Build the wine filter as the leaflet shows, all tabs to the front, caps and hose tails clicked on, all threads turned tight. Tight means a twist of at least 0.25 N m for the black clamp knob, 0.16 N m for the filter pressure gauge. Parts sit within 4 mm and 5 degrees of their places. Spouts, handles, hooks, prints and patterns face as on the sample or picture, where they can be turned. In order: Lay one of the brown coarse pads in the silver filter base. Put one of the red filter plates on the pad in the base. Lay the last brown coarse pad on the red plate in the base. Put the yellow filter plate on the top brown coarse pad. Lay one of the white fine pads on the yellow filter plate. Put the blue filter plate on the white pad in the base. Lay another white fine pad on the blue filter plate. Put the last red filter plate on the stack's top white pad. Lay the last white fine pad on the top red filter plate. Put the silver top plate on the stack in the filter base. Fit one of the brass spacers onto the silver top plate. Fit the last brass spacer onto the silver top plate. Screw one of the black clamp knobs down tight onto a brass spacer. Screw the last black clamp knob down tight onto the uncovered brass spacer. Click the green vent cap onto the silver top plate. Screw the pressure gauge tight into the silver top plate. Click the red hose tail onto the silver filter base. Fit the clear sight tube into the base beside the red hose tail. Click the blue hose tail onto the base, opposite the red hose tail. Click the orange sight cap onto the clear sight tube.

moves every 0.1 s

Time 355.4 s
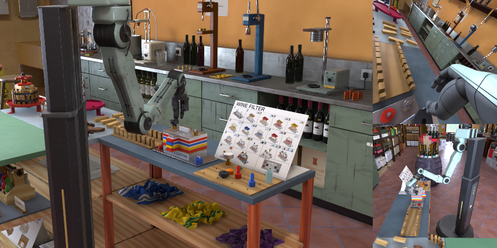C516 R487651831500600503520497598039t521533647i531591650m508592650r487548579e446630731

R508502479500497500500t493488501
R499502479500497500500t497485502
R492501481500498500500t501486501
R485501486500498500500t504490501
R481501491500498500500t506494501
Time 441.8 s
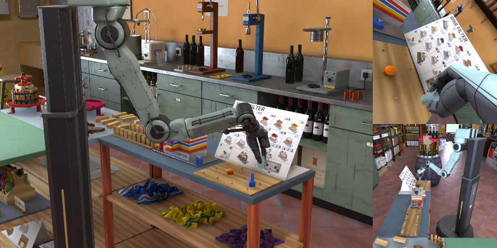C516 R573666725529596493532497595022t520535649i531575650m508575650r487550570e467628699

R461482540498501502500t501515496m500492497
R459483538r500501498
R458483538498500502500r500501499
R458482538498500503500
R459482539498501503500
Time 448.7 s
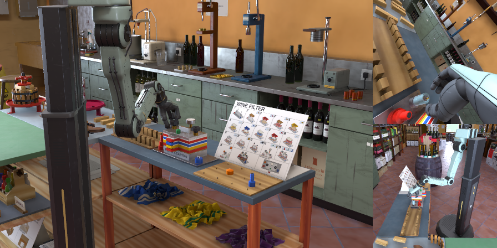C516 R478662832524597493539497592040t520526649i531585650m509585650r487550575e435633727

R512453484499502502500r500499505
R515450479499502502500r500499503
R518449475499503501500t495499500
R524451469499503502500t487498500r500500501
R526459464499503503500t495499500
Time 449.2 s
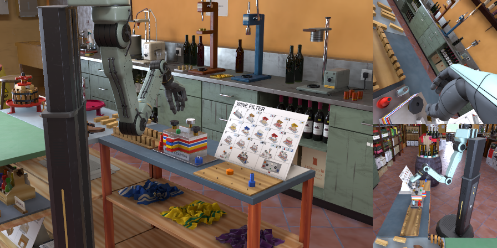C516 R487635819520598493543498590040t519527649i531585650m509585650r487549579e439631731

R529471459500504503500t499500500
R530483456500505503500
R532498453501505503500t501500500
R532511452501505502500
R531521453502504502500
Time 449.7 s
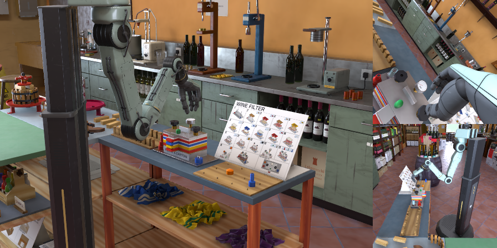C516 R503632794514599494551498586040t519527649i531585650m509586650r487549580e444633721

R530526456502504502500
R530529457502505502500
R530529457502505502500
R529528456502505502500
R529527456502505501500
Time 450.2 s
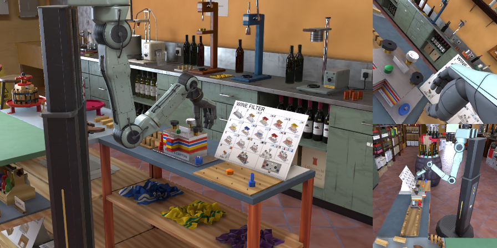C516 R519648769509600498558496582040t519527649i531585650m509586650r487549580e437636706

R530523455502505501500
R531519454502505502500
R532515453502505502500
R533510452502505502500
R533504451502505502500
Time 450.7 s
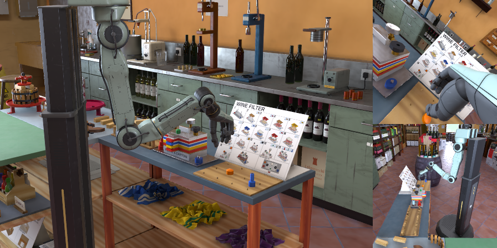C516 R536656743505600503565494576040t519527649i531585650m509586650r487549580e438636702

R534500451501505502500
R534498451501505503500
R533497452501505503500
R532499453501505502500
R530503455501505502500
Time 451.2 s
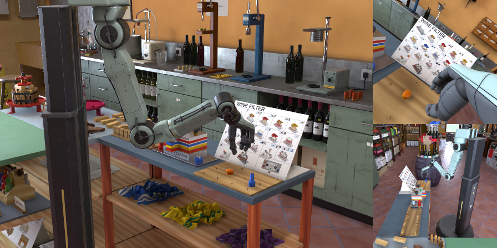C516 R553656717500600507572495569040t519527649i531585650m509586650r487549580e454633698

R526509460501504502500
R523514466501503502500
R518519474501503501500
R514521480501503500500
R507520489
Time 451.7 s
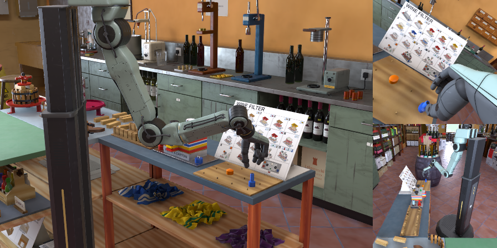C516 R563665701498599510576495565040t519527649i531585650m509586650r487549580e463629692

R502515497
R499509500
hold
hold
hold
hold
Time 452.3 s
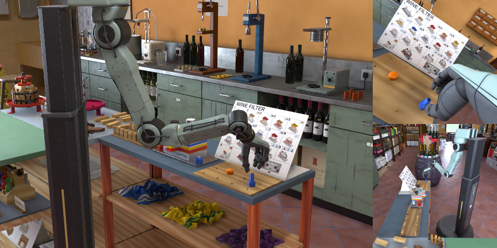C516 R563669701498599510576495565040t519527649i531585650m509586650r487549580e463630692

R501505501
R501512502
R500519502
R500523501
R500524500
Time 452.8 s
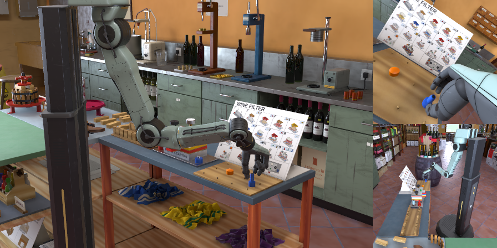C516 R564678701498599510576495565040t519527649i531585650m509586650r487549580e462630692

R500522500
R500516500
R500510500
R499505500
hold
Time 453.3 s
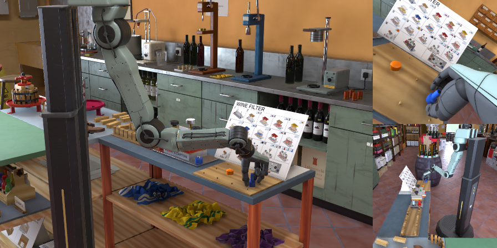C516 R563684701498599510576495565040t519527649i531585650m509586650r487549580e461630692

hold
Rt500502500i500498500m500498500
Rt500506500i500495500m500495500
Ri500495500m500495500
Rt500505500i500495500m500495500
Rt500505500i500495500m500495500
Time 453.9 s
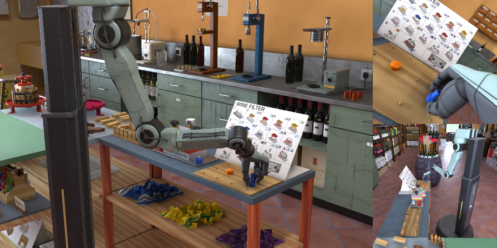C516 R563684701498599510576495565029t520532649i531580650m509580650r487549580e461630692

Rt500504500i500495500m500495500
Rt500504500i500495500m500494500
Rt500499500i500494500m500499500
Rt500506498i499498499m499498498
Rt501516496i499495498m499494497r500500497
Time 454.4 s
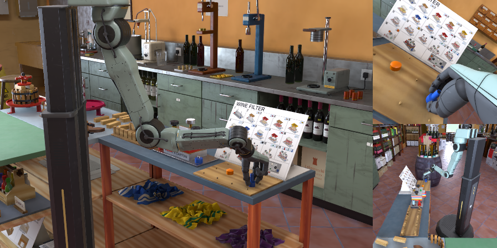C516 R563684701498599510576495565023t519533649i531574650m509576650r487549580e461630692

Rt502522493i498493497m499491496
Rt502516496i499493498m500493498r500500496
R500499500t501516495i499492497m500492497r500500497
R500494500r500500497
R499488501t501516495r500500497
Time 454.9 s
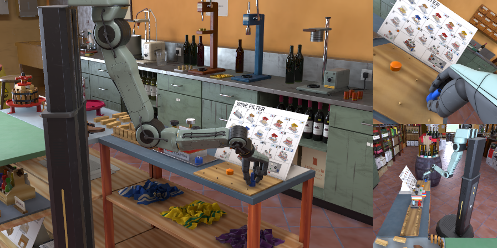C516 R563683701498599510576495565019t520537648i531575650m508576650r487549574e461630692

R493484510t502517495i498491498m499491497r500501497
R484485521500501501500r500501497
R476489531500502500500t502519494i498490497m500490496r500501497
R470493539500502500500t502521494i498489497m500489496r500501497
R466495544500502500500t502522493i498489496r500501497
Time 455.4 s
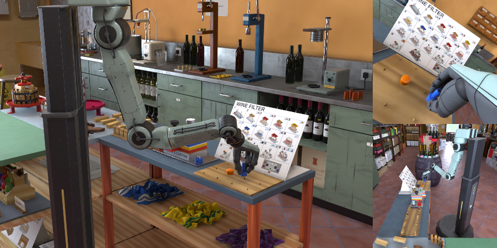C516 R556677712498600510577495563019t520537648i531575650m508575650r487550570e450634697

R465495545500503500500r500501498
R465495546r500501499
R465495546501502501500
R465494546501503501500
R465495546501503500500
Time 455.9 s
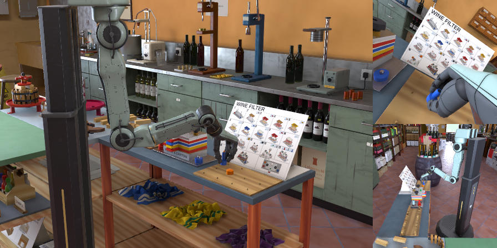C516 R535673740499600509581496559019t520537648i530575650m508575650r487552567e431636701

R465495546501502500500
R466495545501502500500
R468495542501502500500
R470496539501502500500
R474498534501502501500
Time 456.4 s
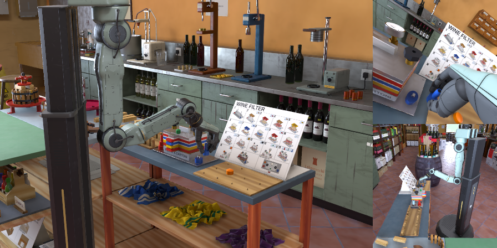C516 R519671762500600509583495555019t520537648i530575650m508575650r487552567e422636697

R479500528
R488506516
R495511506
R499508501
R500503499500500500500
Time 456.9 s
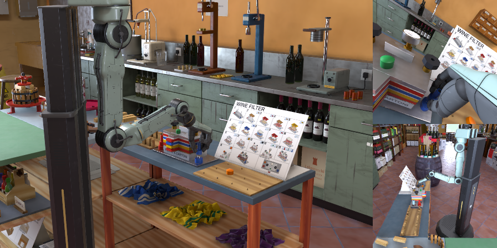C516 R511673772499600510584495554019t520537648i530575650m508575650r487552567e421636696

hold
R500500500
hold
hold
R499502500502500499500
R498504499504500497500t501521493
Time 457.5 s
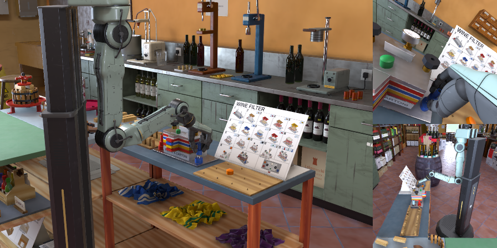C516 R511674772500599511584494554019t520537648i530575650m508575650r487552567e421636695

R498506499
R499506499
R501505500
R501503500
R500501500
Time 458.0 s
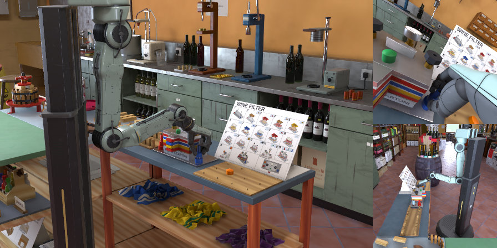C516 R511677772502599513584491554019t519537648i530575650m508575650r487552567e418636694

hold
R500500500
hold
hold
R500501500t503532488i498484495m499484493
Rt504537484i497481493m499481491
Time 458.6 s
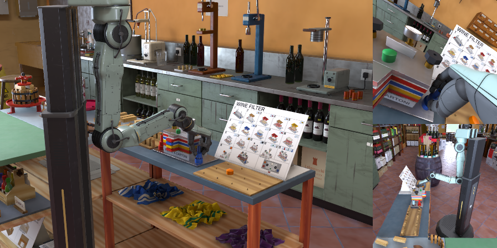C516 R511677772502599513584491554019t519537648i531574650m508575650r487552567e418636694

R500501500t504538484
R500502500i497481493m499480491
R500503500
R500503500
R500505500499500500500
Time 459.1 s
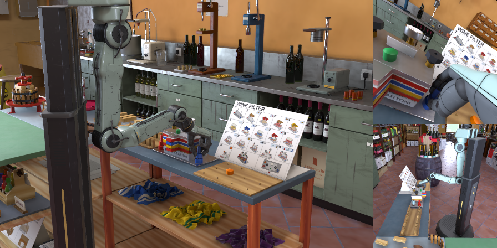C516 R510678772502599513584491554015t520539648i531571649m506575650r487552567e418636694

R501509499
R501512499
R500515500
R500518500t504537483
R501520500
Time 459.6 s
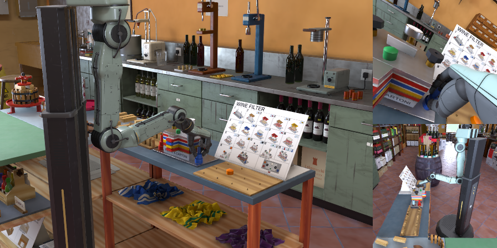C516 R511678773503599514584490553015t520538648i530570648m506574650r487552567e418636694

R500520500
hold
hold
R500516499
R500513499
R500508499
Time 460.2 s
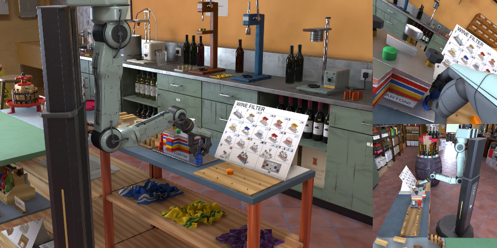C516 R511678772503599514584490554015t520538648i530570648m506574650r487552567e418636694

R500504499
R500501499
R500498499
hold
hold
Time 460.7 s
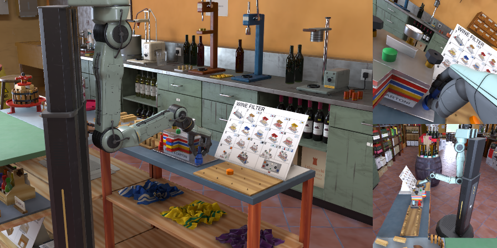C516 R511678772502599513584492554015t521539648i531571649m506575650r487552567e419636694

R499500498503500498500
R499500497507500497500
R499501497509501496500
R499501497508501496500
R499501498505500498500t502536485i497483493
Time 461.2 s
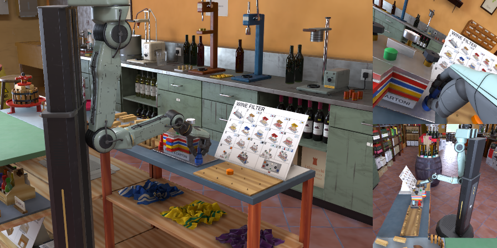C516 R510678772508597525583480551014t521540648i531571649m506575650r487552567e413635690

hold
hold
hold
Rt500519494i498492497m501490496
Rt500500499i500499500m500499500
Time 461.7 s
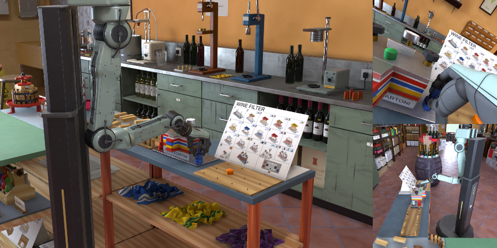C516 R510678772508596525583480551016t521539648i531571649m506575651r487552567e412635690

Rt500499500i500501500m500501500
hold
Ri500501500m500500499
Rt500500499i500502500m500501500
R500500500t500496499i500506500m500504499r500500501
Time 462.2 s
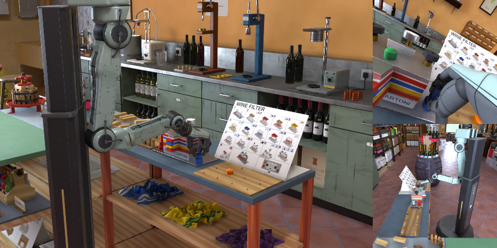C516 R510678772508596525583480551020t521536648i531574649m506578651r487552568e412635690

Rt499491500i500511500m501508499r500498505
Ri500511501r500497508
Rt499495501i500505501m502503500r500497508
Rt499499501r500499506
Rr500500504
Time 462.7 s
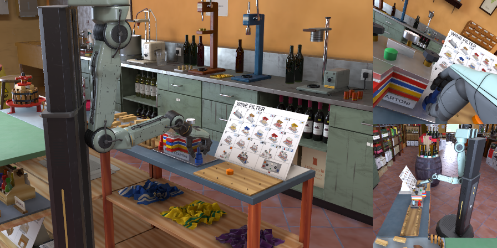C516 R510678772508596525583480552037t520528649i531584650m508584650r487548577e412635690

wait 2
Rr500500501
hold
R500500500499500500500
R501500501497500501500
R502500502494500503500
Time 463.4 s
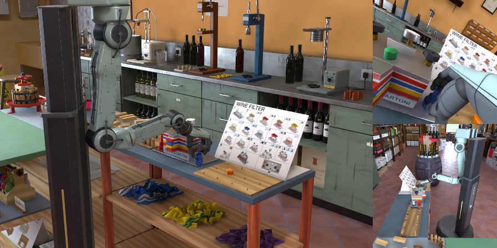C516 R510678772506597522584483552036t519528649i531583650m508584650r487548580e413635690

R502500503491501505500
R502500502491501505500
R502500502493501504500
R501500500496501502500
R500499500498500501500
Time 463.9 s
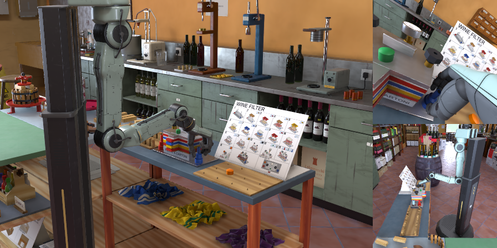C516 R511678772500599510585495552036t519528649i531583650m508584650r487548580e420636695

hold
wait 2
Rt500504500i500496500m500496500
Rt500506500i500495500m500495500
Rt500506500i500495500m500495500
Rt500505500i500495500m500495500
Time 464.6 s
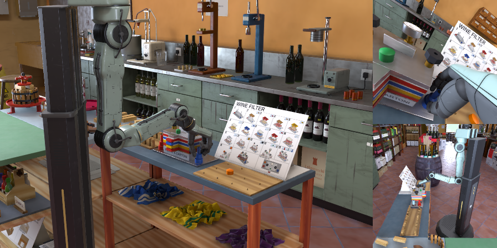C516 R511678772499600510585495552027t520534649i531579650m508579650r487548580e420636695

Rt500505500i500495500m500495500
Rt500500499i500495500m500495500
Rt500502499i500499499m500499499
Rt501511497i499496498m500496498r500500499
Rt502520495i498493498m499493497r500500496
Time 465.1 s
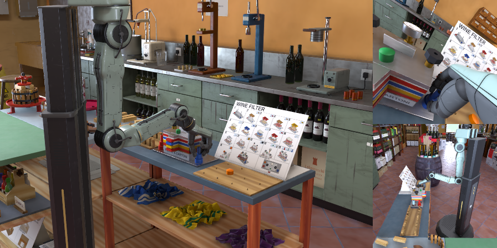C516 R511678772499600510585495552021t520535649i531575650m508576650r487548580e420636695

Rt502524493i498489497m499490496
R500499500r500500496
R501497500i498488496m500489496r500500497
R501495500r500500497
R500494500i499490497m500489495r500501497
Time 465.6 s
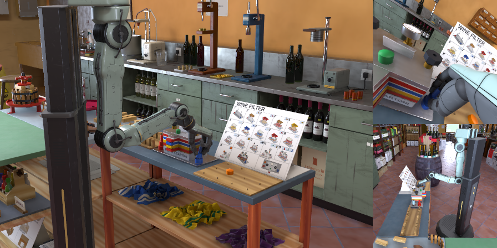C516 R511677772500600510585495552015t520540648i530573649m508575650r487548574e421636695

R499493500
R499492500m500488495r500501497
hold
R500498500i498491497r500501497
hold
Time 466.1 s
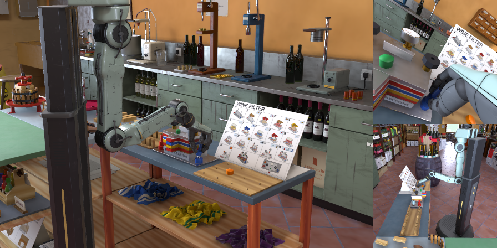C516 R511674772499600510585495552015t520540648i531572649m509575650r487550569e421636695

hold
Rm499487494r500501499
hold
hold
R499499500501500496500
R497499499502500491500
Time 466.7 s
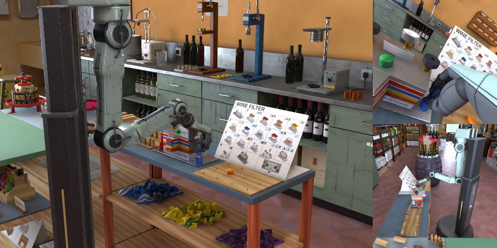C516 R511674772504599511585491552015t520540648i531572649m508575650r486551568e420636695

R495500498503500487500
R494499497504500485500
R495499498504500487500
R497500499502500492500
hold
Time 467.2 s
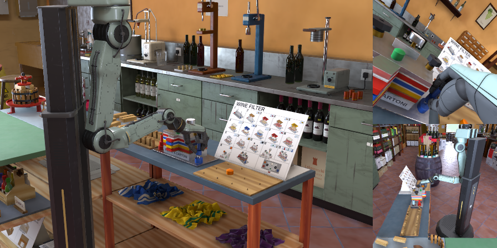C516 R509673771524596515581472551015t520540648i531572649m508575650r486551568e411634685

hold
hold
R500499500
hold
hold
hold
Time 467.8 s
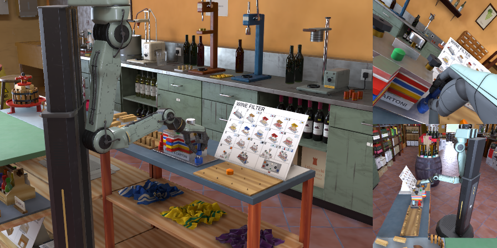C516 R510673771524596515581472551015t520540648i531572649m508575650r486551568e411634685

R500503501500500501500
R501506501499500502500
R501507500
R500507500
R500506500
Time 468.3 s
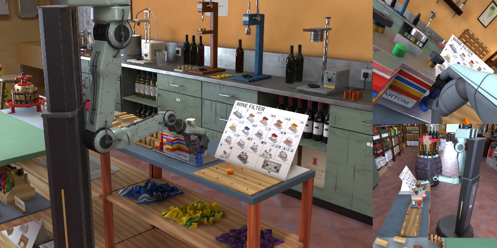C516 R510676772522597514581474552015t520540648i531572649m508575650r486551568e412634686

R500504500
hold
hold
Rt501518494
hold
hold
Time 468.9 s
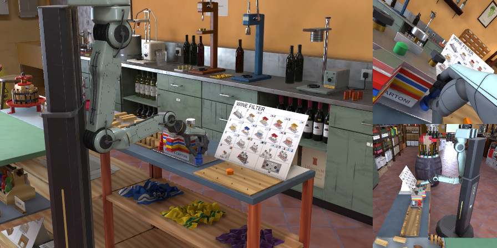C516 R510677772522596514581474552015t519540648i531572649m508575650r486551568e412634686

Rt501509497i499496499m500493497
Rt501500500i500500501m500499500
Rt500499500i500501500m500501500
hold
Rt500499500i500501499m500502500
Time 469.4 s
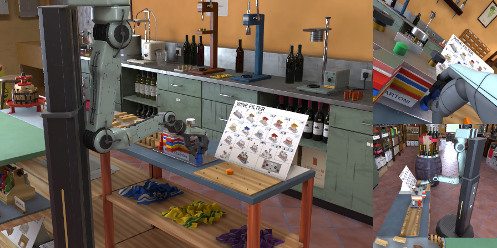C516 R510677772522596514581474552018t520538648i531574650m508576650r486551568e412634686

Ri500501500m500502500
Rt500495500i500505500m500505500r500500501
Rt500491500i500509500m500507500r500498505
Rt500491500i500509500r500499506
Rr500499506
